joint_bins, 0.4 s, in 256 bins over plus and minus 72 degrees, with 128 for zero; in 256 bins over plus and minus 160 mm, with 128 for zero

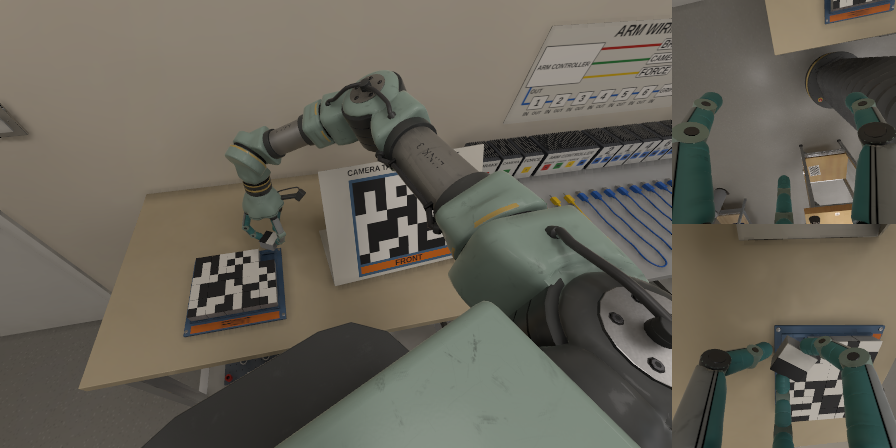R joints 91 18 -121 71 -94 75 75, 563 -125 88, -8 3 -100, -65 75 8, 39, tips 0 -24 145, 27 14 146, -26 13 146. L joints -7 127 15 117 -82 94 -88, 354 385 407, 0 0 -100, 0 -100 0, 142, tips 0 82 147, 71 -41 147, -71 -41 147. Torso joints 487. Base. Head -31 50. Camera 92 -38 668, 55 -33 -77, -52 -86 0

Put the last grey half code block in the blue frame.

125 125 130 117 135 138 166 44 128 128 128 128 128 128 128 128 128 128 128 128 128 128 128 128 255 128 128 128 128 128 128 128 128 128 128 128 128 128 128 128
